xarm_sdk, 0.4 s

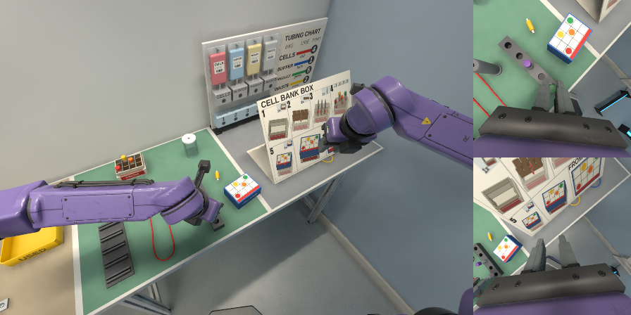R 485 -299 233, 42 -5 -91, -13 -99 0, 28. L 413 26 98, 37 -24 -90, -54 -84 1, 14. Base. Camera 128 -9 624, 66 -8 -75, -11 -99 0
right.set_servo_cartesian([485.0, -298.8, 232.5, 179.9, -25.0, -7.2])
right.set_gripper_position(254)
left.set_servo_cartesian([412.7, 26.4, 97.6, 179.6, -26.1, -32.5])
left.set_gripper_position(130)
base.move(0.0, 0.0, 0.0)

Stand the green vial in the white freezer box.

right.set_servo_cartesian([484.8, -298.4, 232.8, 179.9, -25.0, -7.2])
left.set_servo_cartesian([488.2, 101.9, 164.4, 179.9, -26.1, -23.5])
left.set_gripper_position(0)
